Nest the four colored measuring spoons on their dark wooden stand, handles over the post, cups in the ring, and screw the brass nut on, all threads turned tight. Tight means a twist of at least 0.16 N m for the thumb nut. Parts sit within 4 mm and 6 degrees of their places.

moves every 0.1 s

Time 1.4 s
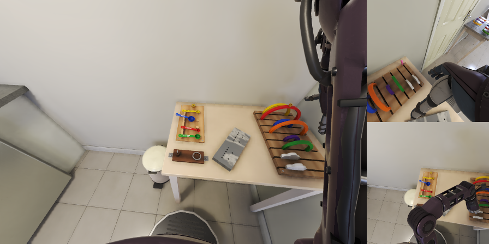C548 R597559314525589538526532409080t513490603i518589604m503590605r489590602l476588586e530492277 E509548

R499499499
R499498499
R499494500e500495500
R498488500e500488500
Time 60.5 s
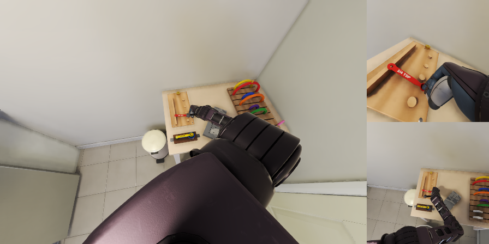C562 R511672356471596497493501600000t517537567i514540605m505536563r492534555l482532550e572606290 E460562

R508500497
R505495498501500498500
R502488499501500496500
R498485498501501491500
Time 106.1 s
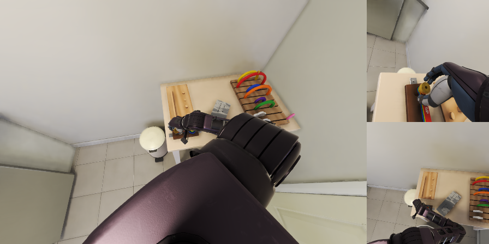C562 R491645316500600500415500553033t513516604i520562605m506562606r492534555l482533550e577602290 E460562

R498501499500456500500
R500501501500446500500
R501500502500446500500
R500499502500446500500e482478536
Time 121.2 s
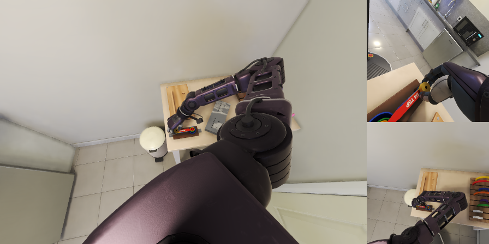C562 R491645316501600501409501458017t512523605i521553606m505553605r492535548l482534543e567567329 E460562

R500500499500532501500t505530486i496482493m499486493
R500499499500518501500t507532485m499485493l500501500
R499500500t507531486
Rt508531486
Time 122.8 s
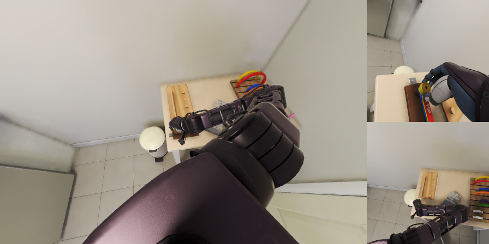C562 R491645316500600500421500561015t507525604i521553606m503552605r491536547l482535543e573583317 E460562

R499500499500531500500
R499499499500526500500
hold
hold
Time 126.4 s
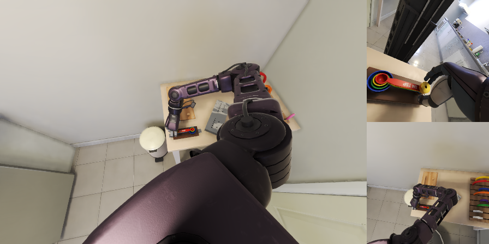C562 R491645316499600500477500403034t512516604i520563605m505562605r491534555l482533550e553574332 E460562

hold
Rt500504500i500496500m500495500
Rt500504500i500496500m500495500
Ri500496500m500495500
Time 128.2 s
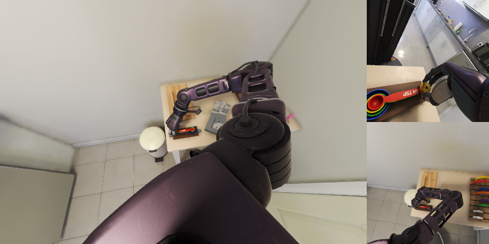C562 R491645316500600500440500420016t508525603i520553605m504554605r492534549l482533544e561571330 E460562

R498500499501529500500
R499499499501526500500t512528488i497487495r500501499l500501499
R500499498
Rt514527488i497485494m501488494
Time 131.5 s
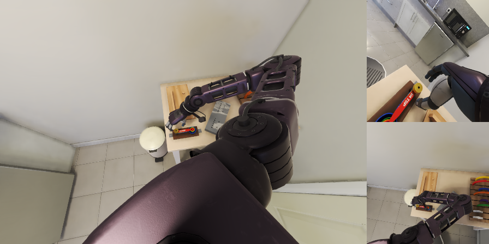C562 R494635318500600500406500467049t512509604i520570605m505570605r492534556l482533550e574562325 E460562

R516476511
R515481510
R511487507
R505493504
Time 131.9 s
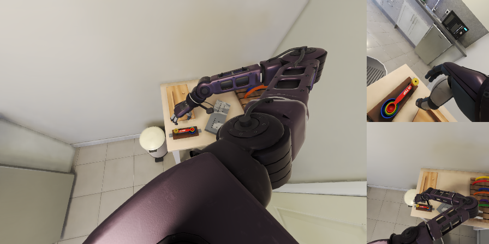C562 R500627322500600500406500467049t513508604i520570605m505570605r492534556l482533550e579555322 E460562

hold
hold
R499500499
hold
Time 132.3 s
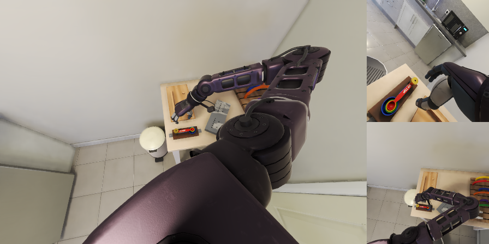C562 R500627322500600500406500467049t513508604i520570605m505570605r492534556l482533550e580554321 E460562

hold
hold
hold
hold
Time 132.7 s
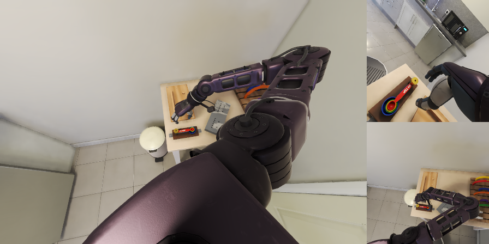C562 R500626322500600500406500467049t513508604i520570605m505570605r492534556l482533550e580554321 E460562

hold
hold
hold
hold
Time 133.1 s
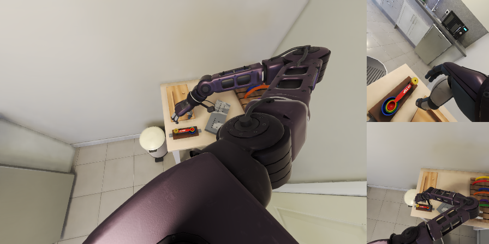C562 R500626322500600500406500467049t513508604i520570605m505570605r492534556l482533550e580554321 E460562

done
